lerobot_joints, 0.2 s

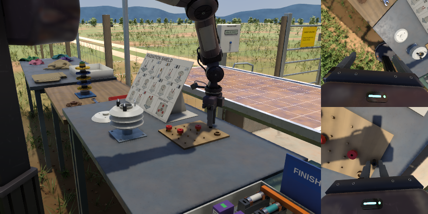R joints 75 45 -122 53 -48 15 27, 517 -449 34, 0 0 -100, 98 -18 0, 24. L joints -26 136 32 105 -75 38 133, 462 316 444, 0 0 -100, 0 -100 0, 110. Torso joints 915. Base. Camera -511 -593 440, 89 32 -32, 34 -94 0
{"right_j1.pos": 74.8, "right_j2.pos": 44.9, "right_j3.pos": -122.0, "right_j4.pos": 52.6, "right_j5.pos": -48.1, "right_j6.pos": 14.9, "right_j7.pos": 27.0, "right_grip.pos": 21, "left_j1.pos": -25.6, "left_j2.pos": 135.6, "left_j3.pos": 31.9, "left_j4.pos": 105.0, "left_j5.pos": -75.2, "left_j6.pos": 37.8, "left_j7.pos": 133.0, "left_grip.pos": 100, "t1.pos": 914.6, "forward.pos": 0.0, "left.pos": 0.0, "turn_left.pos": 0.0}

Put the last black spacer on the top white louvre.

{"right_j1.pos": 74.6, "right_j2.pos": 44.9, "right_j3.pos": -122.0, "right_j4.pos": 52.5, "right_j5.pos": -48.0, "right_j6.pos": 14.9, "right_j7.pos": 27.0, "right_grip.pos": 0, "left_j1.pos": -25.6, "left_j2.pos": 135.6, "left_j3.pos": 31.9, "left_j4.pos": 105.0, "left_j5.pos": -75.2, "left_j6.pos": 37.8, "left_j7.pos": 133.0, "left_grip.pos": 100, "t1.pos": 914.6, "forward.pos": 0.0, "left.pos": 0.0, "turn_left.pos": 0.0}
